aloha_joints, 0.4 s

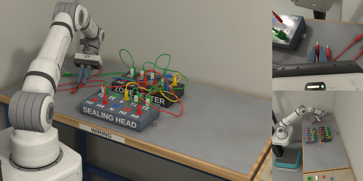R joints -34 57 67 3 103 4, 487 298 53, -64 -36 -68, -49 87 0, 11. Torso joints 481. Base. Camera -534 -1001 805, 65 63 -43, 70 -71 2
[-0.587, 0.989, 1.172, 0.056, 1.803, 0.062, 0.10, 0.481, 0.000, 0.000, 0.000]

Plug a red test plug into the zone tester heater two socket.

[-0.551, 0.840, 1.218, 0.079, 1.787, 0.107, 0.00, 0.481, 0.000, 0.000, 0.000]
